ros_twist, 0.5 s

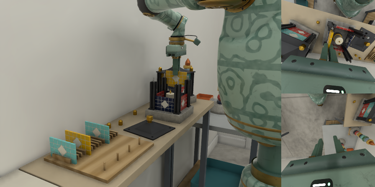R 361 -347 372, 1 0 -100, 78 62 1, 34. L 502 -30 183, -1 0 -100, -47 88 0, 5. Base. Camera -383 701 379, 82 -51 -25, -53 -85 0

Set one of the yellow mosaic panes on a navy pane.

right_twist: {linear: {x: 0.000, y: 0.000, z: 0.000}, angular: {x: 0.00, y: 0.00, z: 0.00}}
right_gripper: {position: 0.034}
left_twist: {linear: {x: -0.001, y: 0.000, z: -0.055}, angular: {x: 0.00, y: 0.00, z: 0.00}}
left_gripper: {position: 0.000}
cmd_vel: {linear: {x: 0.000, y: 0.000}, angular: {z: 0.000}}
